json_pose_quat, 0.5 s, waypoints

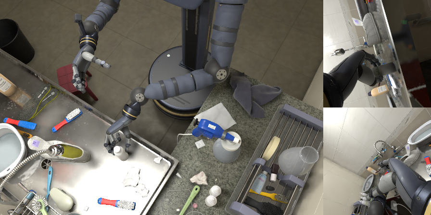R 570 -28 286, 27 96 1, 96 -27 -3, 96, tips 15 -12 123, 21 106 124, 4 106 125, -13 107 122, -28 104 102. L 713 133 75, 67 56 -48, -65 76 -3, 31, tips 14 -23 124, 24 -67 125, 6 -70 126, -10 -43 56, -22 -42 51. Camera 782 466 1029, -29 -28 -91, -55 83 -8
{"right": {"position": [0.570, -0.028, 0.286], "rotation": [0.437, -0.567, -0.415, -0.561], "gripper": 0.096, "thumb": [0.015, -0.012, 0.123], "index": [0.021, 0.106, 0.124], "middle": [0.004, 0.106, 0.125], "ring": [-0.013, 0.107, 0.122], "little": [-0.028, 0.104, 0.102]}, "left": {"position": [0.713, 0.133, 0.075], "rotation": [0.481, -0.306, 0.805, 0.165], "gripper": 0.031, "thumb": [0.014, -0.023, 0.124], "index": [0.024, -0.067, 0.125], "middle": [0.006, -0.070, 0.126], "ring": [-0.010, -0.043, 0.056], "little": [-0.022, -0.042, 0.051]}}

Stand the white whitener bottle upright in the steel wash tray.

{"right": {"position": [0.570, -0.028, 0.285]}, "left": {"position": [0.713, 0.134, 0.074], "gripper": 0.060, "thumb": [0.015, -0.008, 0.124], "index": [0.024, -0.085, 0.125], "middle": [0.007, -0.085, 0.125], "ring": [-0.010, -0.041, 0.060], "little": [-0.022, -0.040, 0.055]}}
